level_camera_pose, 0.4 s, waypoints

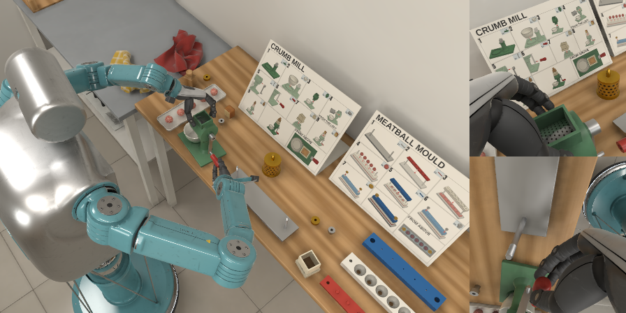R -41 1200 782, -16 13 98, -22 96 -16, 14, tips 15 32 124, 25 59 125, 6 62 125. L -96 1107 907, 24 91 -35, -82 0 -58, 59, tips 15 -10 124, 24 -84 126, 6 -84 125. Base. Camera 2150, 1 83 56, 100 -1 0
R490800445484513598478596484014t500500500i500500500m500500500 L476777477524591465418500442059t500500500i500500500m500500500 B500500500

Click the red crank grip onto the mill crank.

R491808449484513598478596483000t503527488i497486495m499488494 L476777477524591466418500443059t500501500m500499500
